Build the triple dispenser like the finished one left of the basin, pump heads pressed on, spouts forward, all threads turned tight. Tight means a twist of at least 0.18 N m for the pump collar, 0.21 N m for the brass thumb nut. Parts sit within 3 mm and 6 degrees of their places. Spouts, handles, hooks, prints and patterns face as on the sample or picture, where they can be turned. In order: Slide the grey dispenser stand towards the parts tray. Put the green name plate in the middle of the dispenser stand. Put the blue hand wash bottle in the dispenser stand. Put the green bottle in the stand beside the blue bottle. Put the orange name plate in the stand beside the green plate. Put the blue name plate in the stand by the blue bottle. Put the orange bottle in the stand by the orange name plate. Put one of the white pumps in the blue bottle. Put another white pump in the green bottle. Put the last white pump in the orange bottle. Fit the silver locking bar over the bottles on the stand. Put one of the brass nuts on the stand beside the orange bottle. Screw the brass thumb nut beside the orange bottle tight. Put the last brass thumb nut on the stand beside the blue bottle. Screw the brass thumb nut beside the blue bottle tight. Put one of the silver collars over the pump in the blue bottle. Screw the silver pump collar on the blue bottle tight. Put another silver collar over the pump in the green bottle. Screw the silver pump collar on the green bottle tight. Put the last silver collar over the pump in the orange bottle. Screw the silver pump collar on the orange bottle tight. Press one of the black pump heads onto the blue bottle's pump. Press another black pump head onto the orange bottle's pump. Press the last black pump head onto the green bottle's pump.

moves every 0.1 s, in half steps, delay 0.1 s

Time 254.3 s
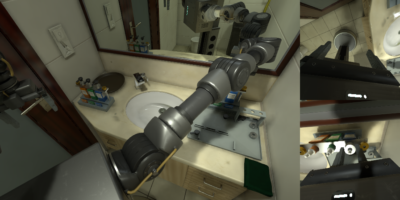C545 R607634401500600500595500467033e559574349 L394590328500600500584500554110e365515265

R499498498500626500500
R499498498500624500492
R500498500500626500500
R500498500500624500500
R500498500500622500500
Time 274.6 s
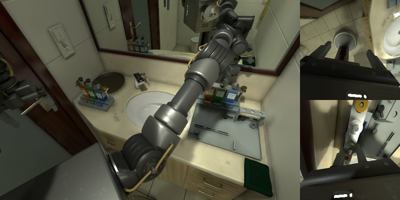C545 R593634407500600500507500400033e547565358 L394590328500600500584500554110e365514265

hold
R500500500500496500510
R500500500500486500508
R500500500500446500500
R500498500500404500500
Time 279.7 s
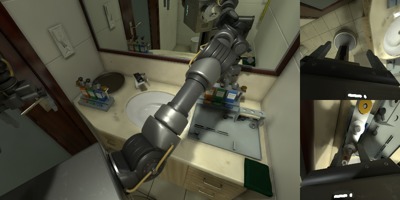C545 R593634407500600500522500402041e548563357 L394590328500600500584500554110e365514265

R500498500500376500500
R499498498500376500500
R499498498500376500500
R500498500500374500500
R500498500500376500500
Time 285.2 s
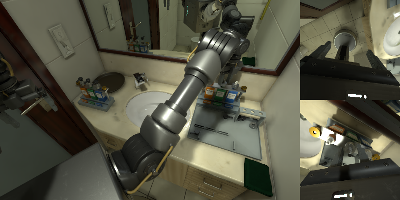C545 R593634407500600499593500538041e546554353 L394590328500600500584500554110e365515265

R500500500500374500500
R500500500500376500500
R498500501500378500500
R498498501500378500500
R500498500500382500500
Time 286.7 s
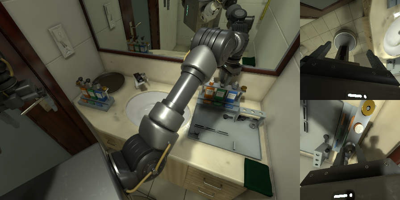C545 R593634407500600500488500599032e543552354 L394590328500600500584500554110e365515265

R500500500500622500500
R500500500500620500504
R499500498500618500500
R499500498500620500500
R499500498500622500500
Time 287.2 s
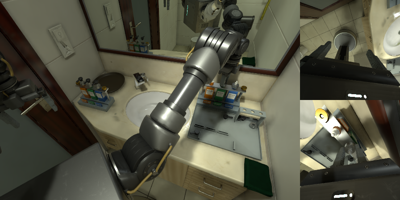C545 R593634407501600500581500559032e545553353 L394590328500600500584500554110e365515265

R500500500501620502500
R500500500501620502500
R500500500500612500500
R499500498500574500500
R499500498500534500490
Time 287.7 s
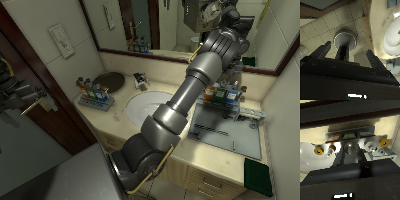C545 R593634407500600500592500461034e547557354 L394590328500600500584500554110e365515265

R499500498500508500490
hold
hold
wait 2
R500500500498512501500
R500500500498522501500
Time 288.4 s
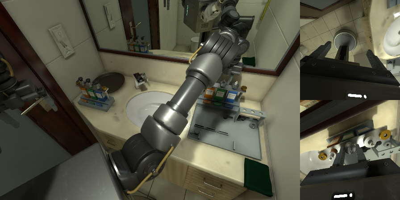C545 R593634407500600500585500447033e547558354 L394590328500600500584500554110e365515265

R500500500500518500500
hold
hold
R500500500500516500500
R500500500500530500500
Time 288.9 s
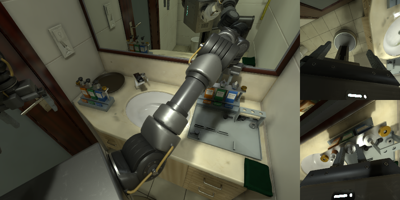C545 R593634407500600500579500439033e547559354 L394590328500600500584500554110e365515265

R500500500500524500500
R500498500500510500500
hold
R500498500500502500504
hold
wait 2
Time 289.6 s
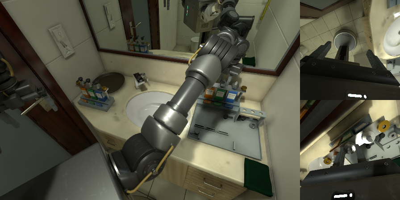C545 R593634407500600499571500429032e547560355 L394590328500600500584500554110e365515265

hold
R499498498500518500500
R499498498500532500500
R499500498500528500500
hold
hold
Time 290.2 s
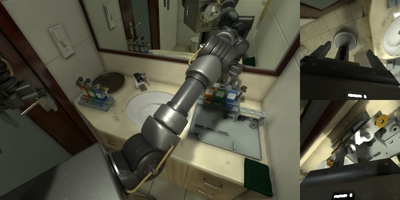C545 R593634407500600500560500420033e548561355 L394590328500600500584500554110e365515265

R500500500
hold
R500500500500502500511
hold
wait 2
R499490498501498497500
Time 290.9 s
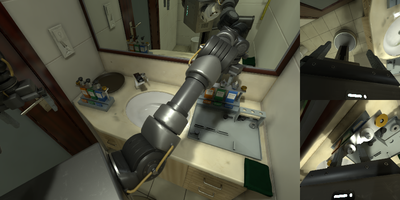C545 R593634407500600500559500419044e548561355 L394590328500600500584500554110e365515265

R500478500503492496500
R500470500502484495500
R503474496503480494500
R502480495503478494500
R502482495503478494500
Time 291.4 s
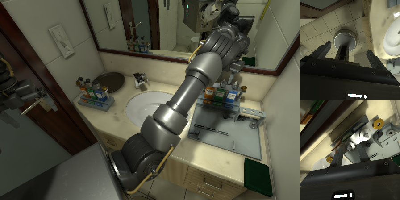C545 R593629407504600502567499426044e547557353 L394590328500600500584500554110e365515265

R503482496502478492500
R505482502503478489500e490462478
R504484495503474489500e470438475
R503484476502454483500e452416467
R503490455502432474500e446414464
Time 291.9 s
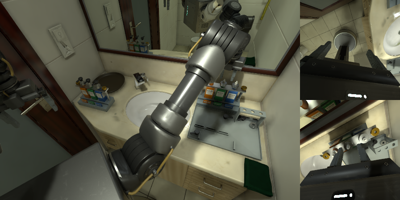C545 R595626406511599506582494443044e545548348 L394590328500600500584500554110e365515265

R506506444500420468500e443428475
R510524440497420465500e435450502
R511542432493420463500e426474532
R510550423489420460500e425500558
R510552419487424459500e443518559
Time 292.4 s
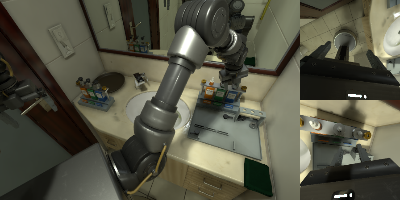C545 R597631390533593518594466508044e529532346 L394590328500600500584500554110e365514265

R511550416485426456500
R511550416481428453500
R513550415476430452500
R513550415472432449500
R512550418468434447500
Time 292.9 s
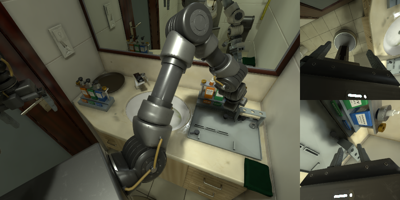C545 R600644369552580531550443565044e524538356 L394590328500600500584500554110e365515265

R512546427466436443500e566564512
R516540438464440442500
R522540449461444442500e583578493
R530540463458446441500e580600499
R544542480459454443500e563608506
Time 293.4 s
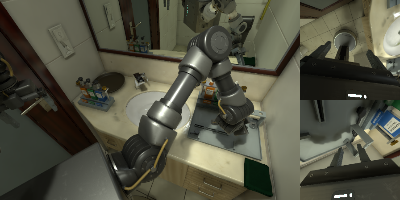C545 R604655353568561540482460590044e541554357 L394590328500600500584500554110e365514265

R554542495461460446500e553596500
R547532511470470457500
R533518514479480470500
R518508513489490483500
R508504507496496493500
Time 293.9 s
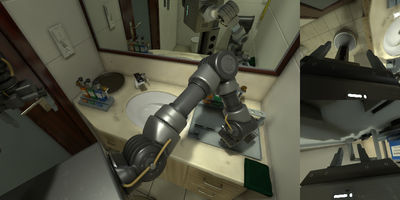C545 R614663353576546546449498586044e552573357 L394590328500600500584500554110e364514265

R505502504
hold
hold
hold
hold
R495498498500500500497
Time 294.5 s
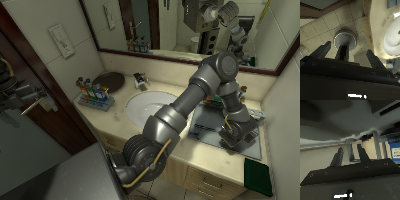C545 R615663354576545546449499586044e553574357 L394590328500600500584500554110e364514265

R494500497
R497502499
R504504503
R506504503
hold
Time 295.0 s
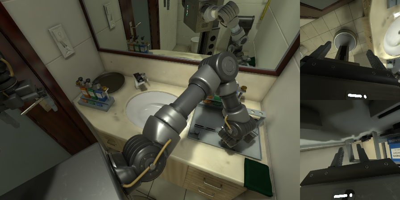C545 R615664354576545546449499586041e553574357 L394590328500600500584500554110e364514265

hold
hold
R503496501493496504505
R507494501487492509500
R513488502479486516500
R514484501473482522500
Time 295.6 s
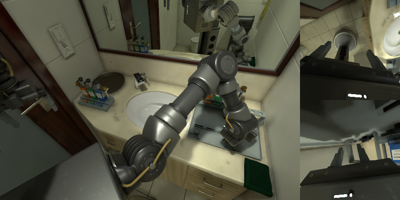C545 R616664354574549546446502584046e552573357 L394590328500600500584500554110e364514265

R515480503469476526500
R515478503468472529500
R517478502469468531500
R516480500470466533500
R513488502474468531500
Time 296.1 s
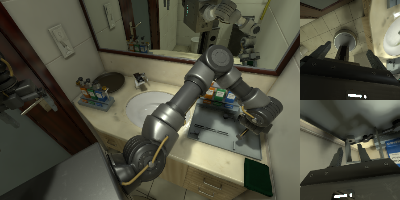C545 R620659355550575543429508570046e549571359 L394590328500600500584500554110e364514265

R507498505479470528500e533508468
R505506504485476522500e532504466
R502512503490484515500
R502512503495492507500
R500510504499496503500
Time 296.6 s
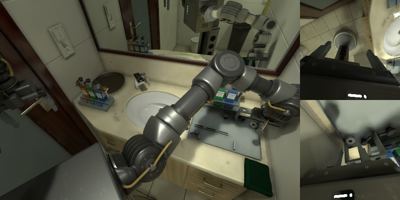C545 R623659356522590537413501550046e556573353 L394590328500600500584500554110e365514265

hold
R501502502
hold
R500500500
hold
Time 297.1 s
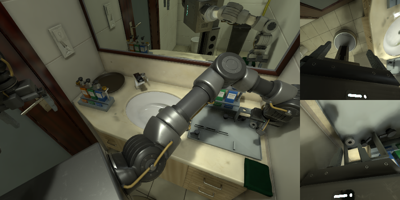C545 R623660356521591537413500548046e557575352 L394590328500600500584500554110e365514265

hold
R497500495499508498495
R494500490500518496500
R491498484501532493500
R488496479502544487500
R485498472505552484500
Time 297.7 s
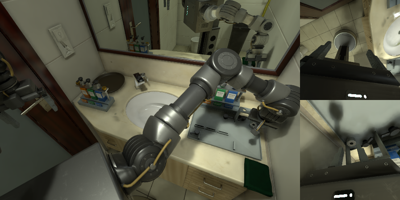C545 R622660354529590533421503562041e554572355 L394590328500600500584500554110e365514265

R483498469508556482500
R484498470512558480500
R487498473515556478500e452476529
R492502477515550478500e462490526
R499504482516544480500
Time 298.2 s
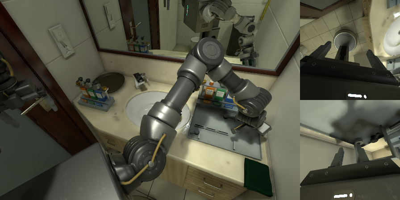C545 R618660347558579521460505592041e542565363 L394590328500600500584500554110e365514265

R508508489512532484500
R511508496509520488500
R511508499505510493500
R507506501
R504504500500502500500
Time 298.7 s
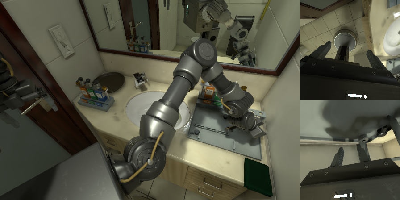C545 R620662345570571514480500598041e538567367 L394590328500600500584500554110e365514265

hold
hold
R500500500
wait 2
R496498505502494499500
R490496510503486496500
R479494516504476491500
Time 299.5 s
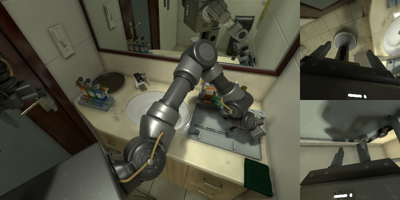C545 R620662346569571515480500598041e538568367 L394590328500600500584500554110e364514265

R471494523507468487500
R473496526507466484500
R481496524506466483500
R496502523506474485500
R505508518503484489500
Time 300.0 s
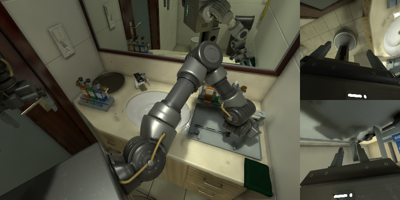C545 R614661351570562536456499590041e543569364 L394590328500600500584500554110e365514265

R508510514502492495500
R505506509501496497500
R505502504
R503502501
hold
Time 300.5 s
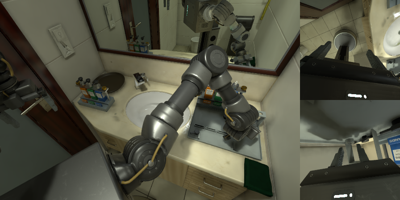C545 R616663354570557542449500586041e546572362 L394590328500600500584500554110e365514265

hold
hold
R504504503503504496500
R507510505505510493500
R515516510505514488500
